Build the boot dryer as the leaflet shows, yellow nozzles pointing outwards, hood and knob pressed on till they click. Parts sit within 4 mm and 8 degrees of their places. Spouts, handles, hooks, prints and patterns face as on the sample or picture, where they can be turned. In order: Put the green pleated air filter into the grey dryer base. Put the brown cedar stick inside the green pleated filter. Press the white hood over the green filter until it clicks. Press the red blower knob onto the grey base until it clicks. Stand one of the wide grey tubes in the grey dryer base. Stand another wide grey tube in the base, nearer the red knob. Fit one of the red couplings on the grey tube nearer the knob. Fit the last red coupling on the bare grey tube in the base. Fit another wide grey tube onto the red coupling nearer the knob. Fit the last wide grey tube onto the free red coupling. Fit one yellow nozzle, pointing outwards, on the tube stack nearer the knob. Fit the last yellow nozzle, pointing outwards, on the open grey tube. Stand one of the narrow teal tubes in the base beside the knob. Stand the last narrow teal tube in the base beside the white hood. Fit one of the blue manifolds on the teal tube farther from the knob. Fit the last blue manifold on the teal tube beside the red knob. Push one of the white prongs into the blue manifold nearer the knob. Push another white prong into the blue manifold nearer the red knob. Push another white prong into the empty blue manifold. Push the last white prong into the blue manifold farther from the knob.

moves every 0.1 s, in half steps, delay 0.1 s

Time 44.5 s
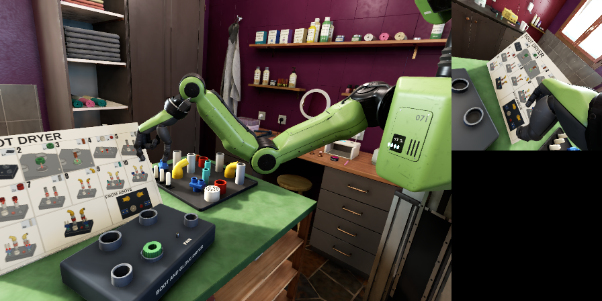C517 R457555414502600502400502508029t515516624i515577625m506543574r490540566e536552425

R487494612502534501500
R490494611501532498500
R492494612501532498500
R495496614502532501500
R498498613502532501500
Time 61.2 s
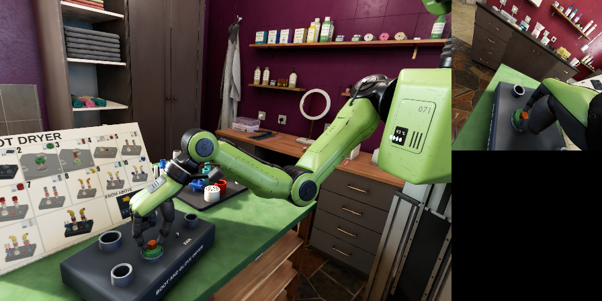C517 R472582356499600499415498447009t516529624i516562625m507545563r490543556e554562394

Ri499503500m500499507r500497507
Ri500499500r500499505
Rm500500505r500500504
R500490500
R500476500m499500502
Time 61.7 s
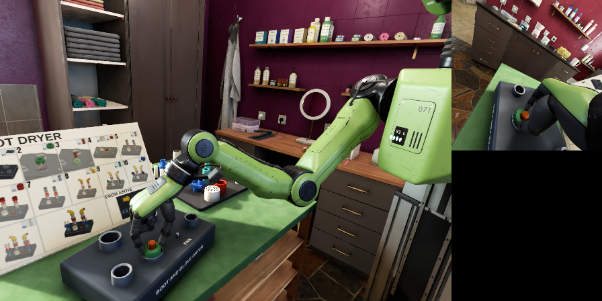C517 R472582356499600499415499447013t516527624i515567626m507543571r490540564e555562394

R505466509500502500500m499500502
R510468525501504498500
R516476544501508498500
R521484557501512498500
R521490557501514498500
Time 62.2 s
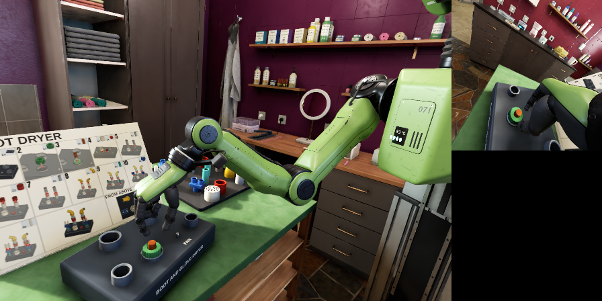C517 R474575361499600499414499450013t516527624i515567626m506543574r490540566e554562395

R519494547500512500500
R512496530
hold
R501500503
R500500500500500500500
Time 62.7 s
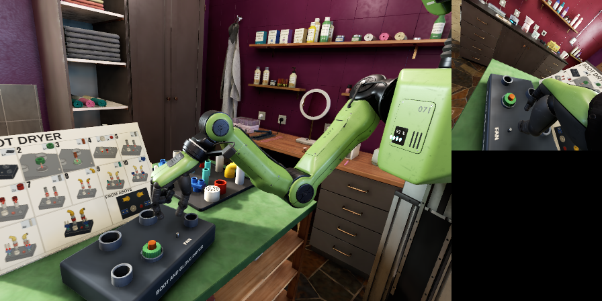C517 R478573371499600499410499457013t516527624i515567626m506543574r490540566e556567400

hold
B500500496
B500500484
B500500466
R500500504 B500500450
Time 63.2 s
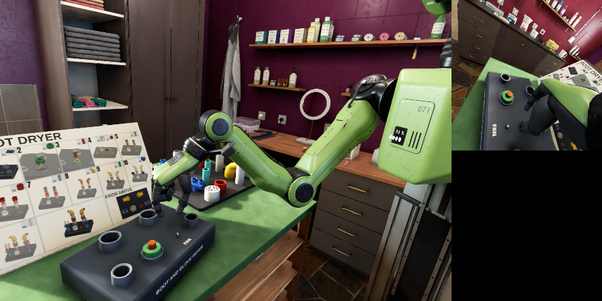C517 R478573375499600500409499460013t516527624i515567626m506543574r490540566e556567402

B500500439
R501500503 B500500432
R500500500500502500500 B500500428
B500500429
R500500500500500500500 B500500436
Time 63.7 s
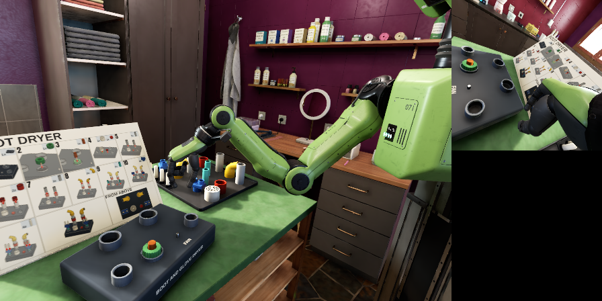C517 R479574414499600500401499483013t516527624i515567626m506543574r490540566e561567420

B500500446
B500500459
B500500475
R499500497 B500500491
hold
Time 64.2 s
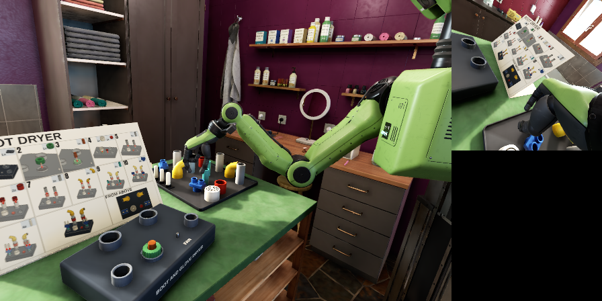C517 R485573438499600500400499498013t516527624i515567626m506543574r490540566e568567433

R499500497
hold
hold
hold
Rt499498501i500503501m500500502
Rt499488502i500513502m500499513
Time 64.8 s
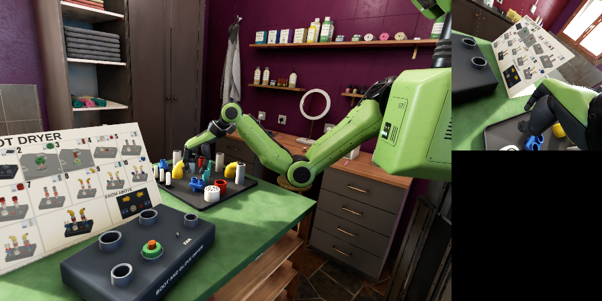C517 R485574437499600500400499498013t516527624i515567626m506543574r490540566e568567433

Rt499474501i501526501m499515536
Rt500467499i505532499m498548547
Rt501472497i507524497m500561535
Ri507514497m501542515
Rm502523501
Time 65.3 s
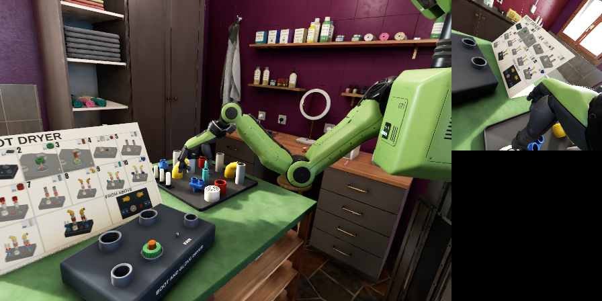C517 R485574437499600500400499498082t515494625i520600626m504583624r490540566e568567433

hold
Rm501506499
hold
Rm500501500
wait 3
R502502501t499503501i500498501m500499500
R514508507500502500500t499514501i500487501m500491500
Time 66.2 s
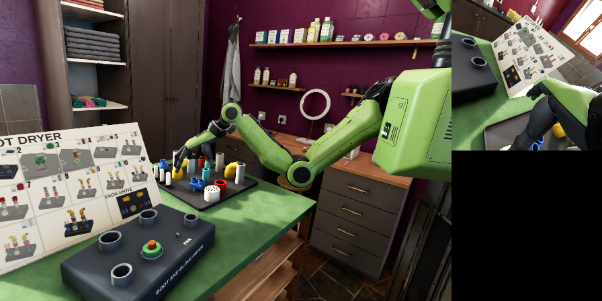C517 R485574437499600500400499498096t516488623i524606624m506607625r490540566e568567433

R531516515501506498500t500516501i500484501m500488500
R547526523499510497500m500488500
R553534528500512500500t500503500m500490500
R551538527500512500500t500502500i500498500m500495500
R544538524500510500500t500503500m500501500
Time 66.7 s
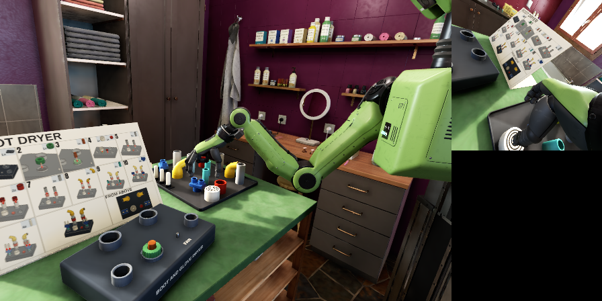C517 R494579441500600500400500504072t515504624i524590625m506592625r490540566e576573435

R527538513501506498500t500502500m500498500
R511536505
R502522501
hold
hold
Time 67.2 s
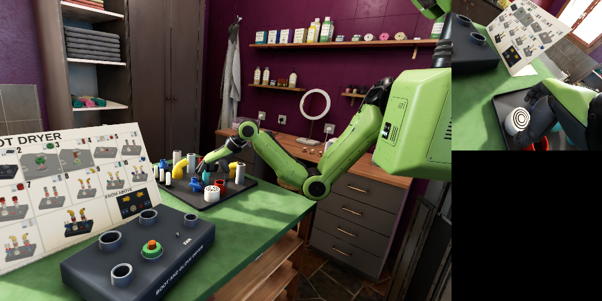C517 R500588445500600500400500509068t515505624i524589625m506589625r490540566e584579436

R499514502500502500500
R500528504
R501534503500502500500
R500530500
R500524500
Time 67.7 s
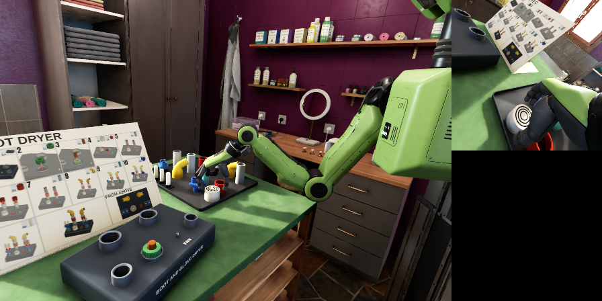C517 R500592445500600500401500510068t515505624i524589625m506588625r490540566e586580436

R500518500
R500510500
hold
hold
hold
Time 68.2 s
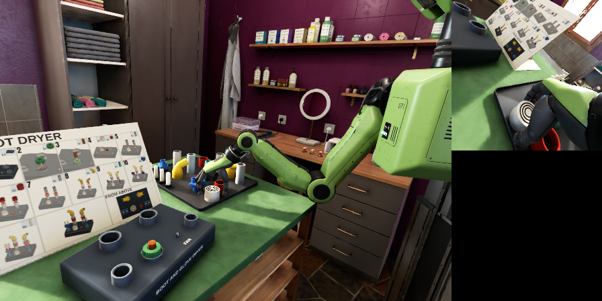C517 R500596445500600500401500510068t515505624i524589625m506588625r490540566e588581436

Rt500505500i500495500m500495500
hold
Ri500495500m500495500
Rt500504500i500495500m500495500
Rt500504500i500495500m500495500
Rt500504500i500495500m500495500
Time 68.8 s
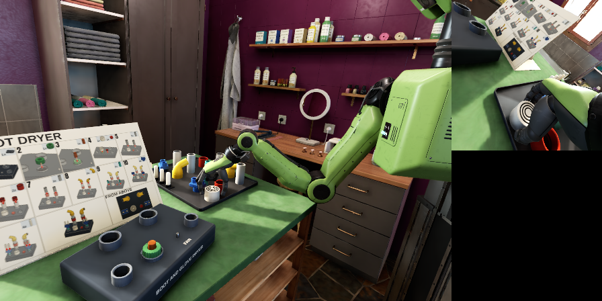C517 R500596445500600500401500510055t515511624i524582625m506582625r490540566e588581436

Rt500504500i500495500m500495500
Rt500504500i500495500m500495500
Rt500499500i500499500m501500500
Rt501512499i500496500m500495499r500500499
Rt502525495i499490498m500490497r500500497
Rt502535491i498484497m499484495
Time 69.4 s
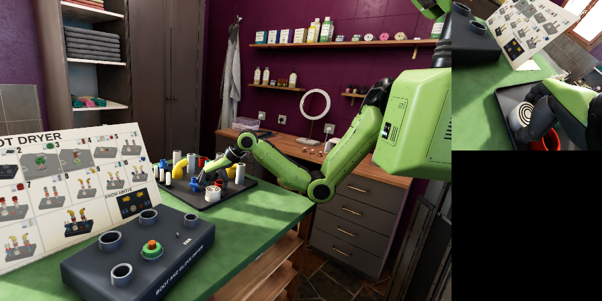C517 R500596445500600500401500510049t515513625i524577625m507578626r490540565e588581436

Rt502532492r500500497
Rt502533491i498481496m499481494r500500497
R500488500
R498468499m500482495r500500497
R493450496500498500500
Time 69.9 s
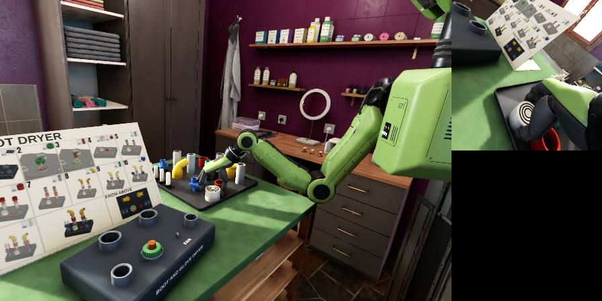C517 R500596445500600500401500510045t515516624i524576625m505576625r490540561e588581436

R483436494r500501497
R465432490500494500500
R442434483500490500500
R427436475500488500500r500501499
R424436474500488500500
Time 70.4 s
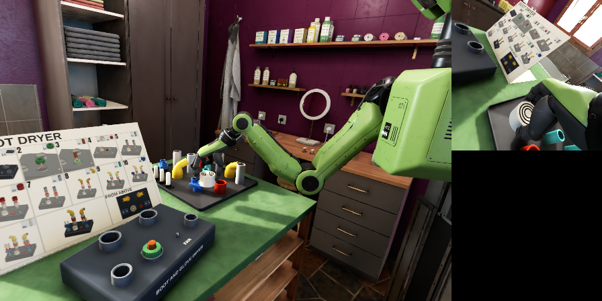C517 R493580443500600500400500506045t515516624i524576625m506576625r490541557e576573436

R432442475500490500500
R446452478499492502500i498482496r500501499
R466468483
R486486493
hold
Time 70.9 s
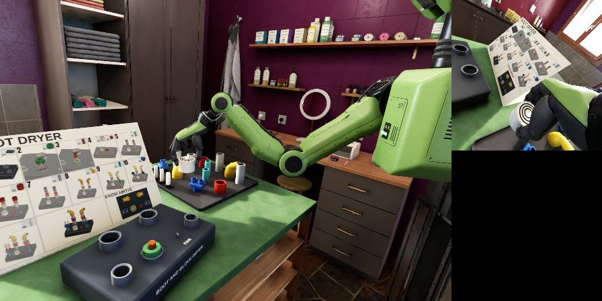C517 R477567437500600500400500498045t515516624i524576625m506576625r490543556e561558434

hold
hold
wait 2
R499502502
hold
hold
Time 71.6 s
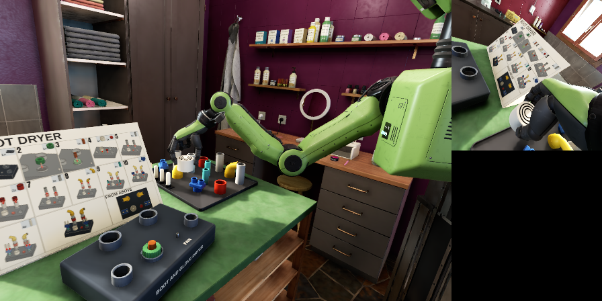C517 R476566437500600500400500498045t515516624i524576625m506576625r490543556e561558434

hold
B500500503
B500500514
B500500530
R499500497501498498500 B500500546
R498500495 B500500558
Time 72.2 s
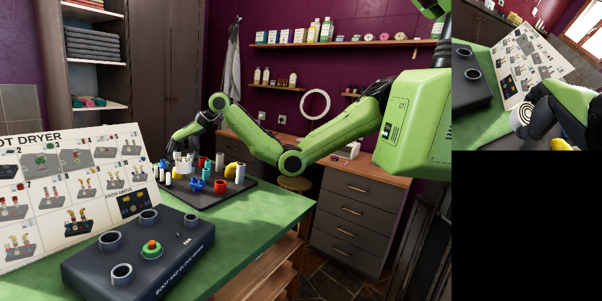C517 R475567431500600500400500494045t515516624i524576625m506576625r490543556e559558431

B500500567
R501498498 B500500572
B500500574
B500500572
B500500567
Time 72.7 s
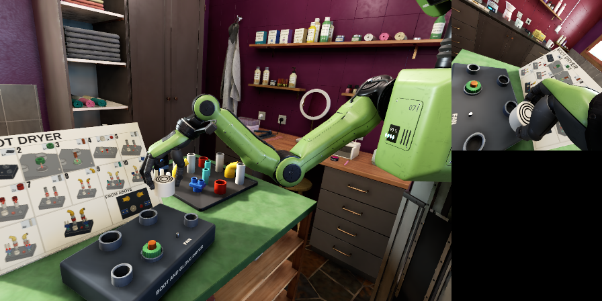C517 R469566390501600500405501469045t515516624i524576625m506576625r490543556e551558410

R500500500 B500500557
R500500500499500502500 B500500545
B500500531
R501500503 B500500516
R500500504
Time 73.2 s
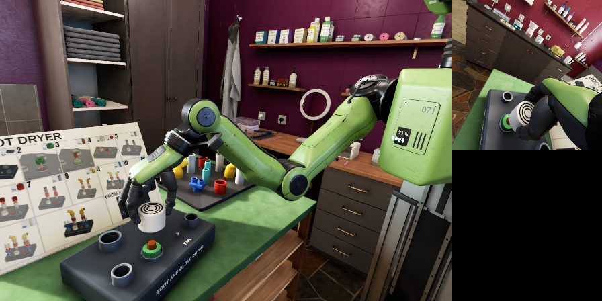C517 R472567357500600500412500452045t515516624i524576625m506576625r490543556e548558393

hold
hold
hold
hold
R501514498498502499500
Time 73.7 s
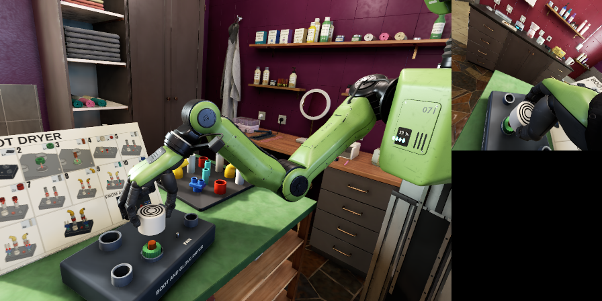C517 R472567357500600500413500451045t515516624i524576625m506576625r490543556e548558393

R501530498
R501538498499502497500
R499536497
R501530498
R500522500
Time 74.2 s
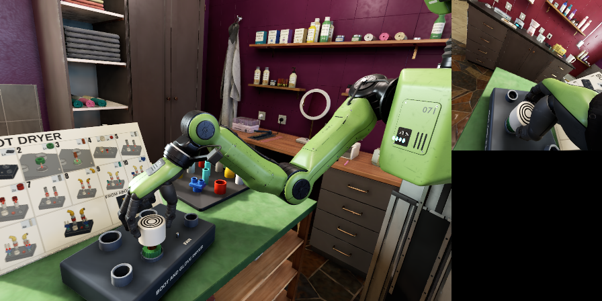C517 R472574356501600499412501452045t515516624i524576625m506576625r490543556e550561393

R500512500
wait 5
R500498500
hold
hold
hold
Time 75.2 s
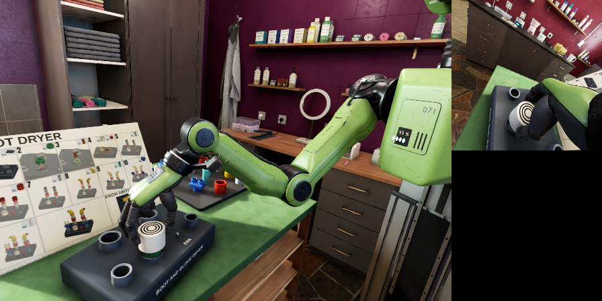C517 R472576356501600499412500452045t515516624i524576625m506576625r490543556e551562394

hold
R501500498
R501504498
R501508498
R500512500
R500512500
R502512501
R502510501
